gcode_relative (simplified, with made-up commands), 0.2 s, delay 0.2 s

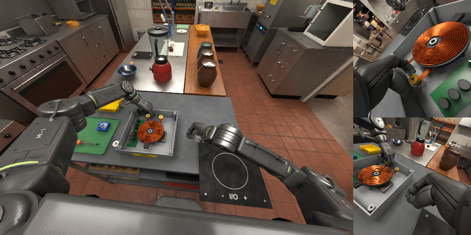R 399 -23 151, -6 43 -90, 99 16 1, 0, tips 13 36 102, 20 42 105, 4 41 105, -8 35 51, -18 34 46. L 567 228 60, 0 0 -100, 13 99 0, 36, tips 13 -15 104, 20 -63 105, 6 -64 105, -8 -34 56, -18 -33 49. Base. Head 6 51. Camera 130 8 622, 62 6 -78, 10 -99 0

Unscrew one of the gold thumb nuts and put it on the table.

T2 G91 G1 X0.0 Y0.0 Z0.0 A0.0 B0.0 C0.0 S21.3
T2 M100 (index) 0.0 -1.0 0.6
T2 M100 (middle) 0.0 -1.0 0.1
